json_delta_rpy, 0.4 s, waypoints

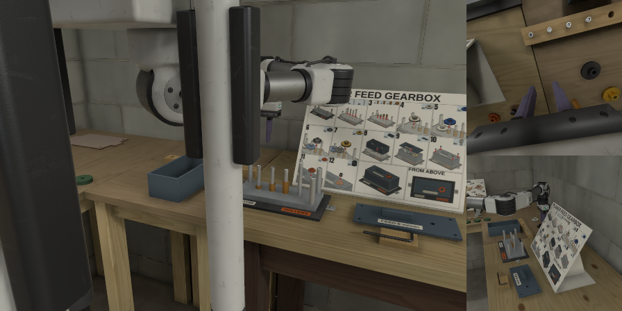R 801 51 98, -1 1 -100, -1 100 1, 33. Base. Camera -257 -343 399, 86 41 -31, 42 -91 -1

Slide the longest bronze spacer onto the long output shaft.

{"arm": {"position": {"x": 115.9, "y": 75.0, "z": -20.0}, "rotation": {"roll": -0.2, "pitch": -1.0, "yaw": 0.0}}, "base": {"forward": -0.1, "left": 0.0, "turn_left": 0.0}}
